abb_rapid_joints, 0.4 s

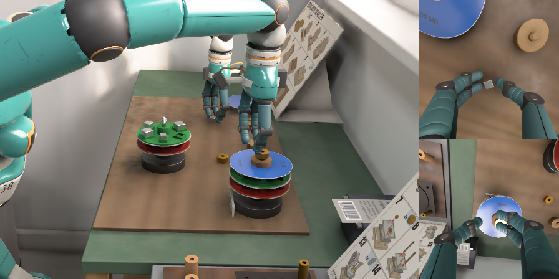R joints 147 33 -110 56 -50 85 118, 609 -19 165, 0 0 -100, -29 96 0, 23, tips 0 -20 146, 12 20 146, -12 19 146. L joints 106 93 -81 95 -79 81 -36, 518 412 32, -1 0 -100, 47 -88 0, 22, tips 0 20 145, 12 -19 147, -12 -19 146. Torso joints 353. Base. Camera 571 -882 567, -5 90 -43, 100 7 5
T_ROB_R: MoveAbsJ [146.6,33.1,-110.4,56.0,-50.3,85.1,118.3], vmax, fine, tool0;
T_ROB_R: g_MoveTo 22.7;
T_ROB_R: Set_thumb [0.0,-20.3,145.6];
T_ROB_R: Set_index [11.5,19.8,146.2];
T_ROB_R: Set_middle [-11.5,19.3,146.4];
T_ROB_L: MoveAbsJ [106.4,93.1,-81.0,95.4,-79.4,81.3,-35.6], vmax, fine, tool0;
T_ROB_L: g_MoveTo 22.4;
T_ROB_L: Set_thumb [0.0,20.3,145.5];
T_ROB_L: Set_index [11.5,-19.3,147.0];
T_ROB_L: Set_middle [-11.5,-19.2,146.5];
Set_torso [352.7];
Set_base [0.0,0.0,0.0];

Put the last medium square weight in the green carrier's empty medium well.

T_ROB_R: g_MoveTo 22.9;
T_ROB_R: Set_thumb [0.0,-19.9,145.5];
T_ROB_R: Set_index [11.5,19.6,147.0];
T_ROB_R: Set_middle [-11.5,19.4,146.4];
T_ROB_L: MoveAbsJ [105.9,93.0,-81.2,95.4,-79.6,80.6,-35.6], vmax, fine, tool0;
T_ROB_L: g_MoveTo 16.3;
T_ROB_L: Set_thumb [0.0,15.3,145.5];
T_ROB_L: Set_index [11.5,-13.3,147.0];
T_ROB_L: Set_middle [-11.5,-14.2,146.5];
Set_base [-0.1,0.1,0.0];
